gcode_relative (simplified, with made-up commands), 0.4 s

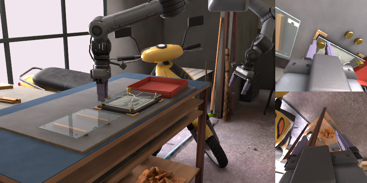R -67 -121 832, 30 0 -95, -73 65 -23, 94. L 422 600 921, 0 0 -100, 17 -99 0, 31. Base. Camera -167 1670 1260, 36 -90 -25, -93 -37 0

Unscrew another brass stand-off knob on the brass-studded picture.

T2 G91 G1 X0.0 Y-0.1 Z-0.3 A0.0 B0.0 C-51.1 S31.5
